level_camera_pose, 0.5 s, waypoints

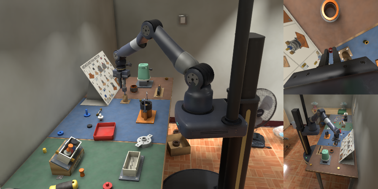R -158 592 1497, 0 100 0, 92 0 -40, 15. Base. Camera 668, -2 40 92, 100 5 0
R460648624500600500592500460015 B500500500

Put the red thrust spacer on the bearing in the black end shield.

R465623616500600500599500484000
